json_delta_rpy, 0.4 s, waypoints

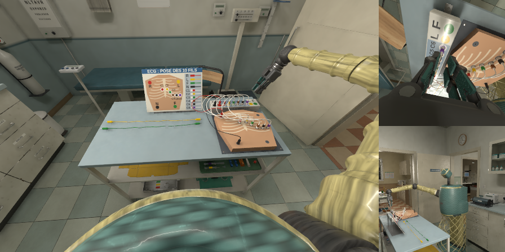R 821 -571 998, 4 37 -93, -100 8 -1, 21. Base. Head -8 47. Camera 130 -14 1452, 68 -9 -73, -14 -99 0

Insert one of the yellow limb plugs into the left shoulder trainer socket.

{"arm": {"position": {"x": -10.3, "y": 90.9, "z": 47.3}, "rotation": {"roll": -6.3, "pitch": 0.7, "yaw": -0.2}}}
